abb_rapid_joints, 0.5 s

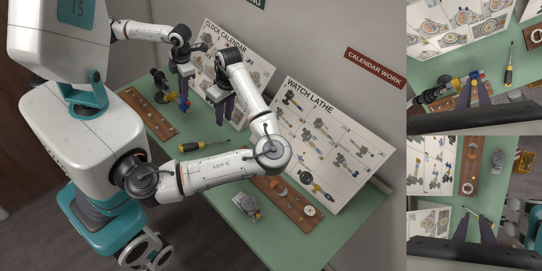R joints 101 39 -82 103 -78 102 -17, 433 -159 197, 0 0 -100, -99 11 0, 28. L joints 93 23 -80 94 -87 100 -128, 457 70 150, 0 0 -100, -33 -94 0, 16. Torso joints 392. Base. Camera -119 -585 1003, 44 42 -79, 70 -72 1
T_ROB_R: MoveAbsJ [101.5,38.6,-82.5,103.3,-77.8,102.1,-17.4], vmax, fine, tool0;
T_ROB_R: g_MoveTo 28.5;
T_ROB_L: MoveAbsJ [92.7,22.8,-80.4,93.7,-86.9,100.3,-128.1], vmax, fine, tool0;
T_ROB_L: g_MoveTo 16.5;
Set_torso [391.8];
Set_base [0.0,0.0,0.0];

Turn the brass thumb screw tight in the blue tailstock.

T_ROB_L: MoveAbsJ [92.4,22.8,-80.3,93.6,-87.1,100.3,-132.5], vmax, fine, tool0;
T_ROB_L: g_MoveTo 31.5;
Set_base [-0.2,0.0,0.0];
